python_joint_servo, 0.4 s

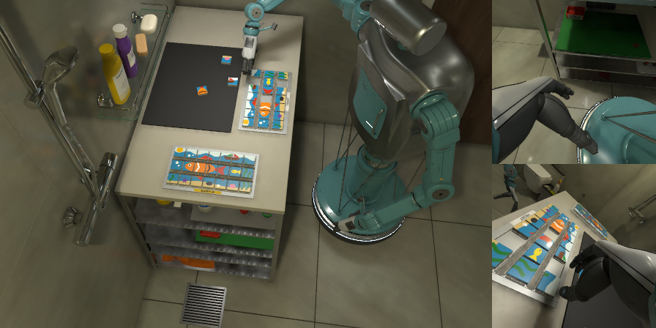R joints 95 84 -105 95 122 -48 -62, 448 -418 862, 0 0 -100, 56 83 0, 43, tips 15 17 125, 21 76 125, 4 76 125. L joints -8 18 -16 68 52 -36 1, 213 190 472, -42 -51 -75, -87 -3 50, 96, tips 15 12 123, 21 -106 124, 4 -106 125. Torso joints 262. Base. Camera 882 861 2219, -17 -52 -84, -95 31 0
right.servo_j([1.660, 1.462, -1.827, 1.657, 2.128, -0.842, -1.082])
right.gripper.move(0.043)
right.move_thumb(0.015, 0.017, 0.125)
right.move_index(0.021, 0.076, 0.125)
right.move_middle(0.004, 0.076, 0.125)
left.servo_j([-0.143, 0.309, -0.281, 1.183, 0.907, -0.636, 0.024])
left.gripper.move(0.096)
left.move_thumb(0.015, 0.012, 0.123)
left.move_index(0.021, -0.106, 0.124)
left.move_middle(0.004, -0.106, 0.125)
torso.move(0.262)
base.move(0.000, 0.000, 0.000)

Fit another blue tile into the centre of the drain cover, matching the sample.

right.servo_j([1.678, 1.333, -1.824, 1.586, 1.927, -0.693, -0.630])
right.gripper.move(0.044)
right.move_index(0.021, 0.076, 0.126)
right.move_middle(0.004, 0.075, 0.125)
